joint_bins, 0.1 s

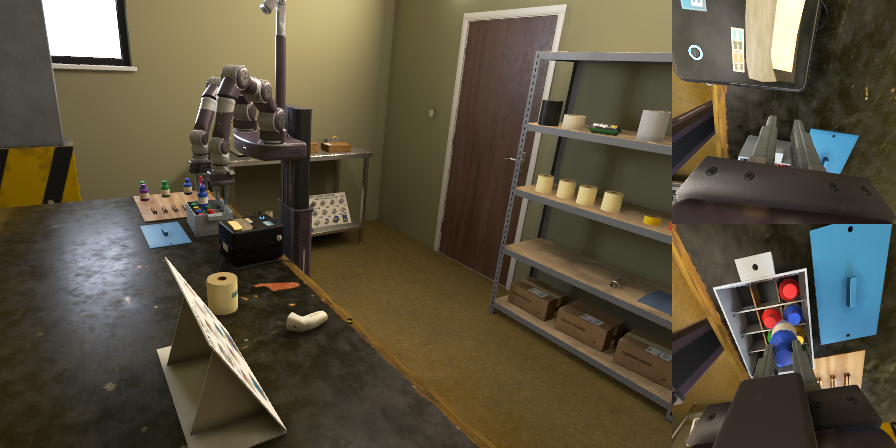R joints -46 39 40 66 0 35 -43, 372 134 1072, -1 0 -100, 100 -3 -1, 25. L joints 35 39 19 106 -1 16 -125, 358 396 1081, 0 0 -100, 100 -1 0, 22. Torso joints 954. Base. Camera 833 2115 1622, -48 -81 -33, -87 49 5

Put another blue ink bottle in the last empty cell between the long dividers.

121 135 123 121 128 134 135 0 128 128 128 128 128 128 128 60 128 128 128 128
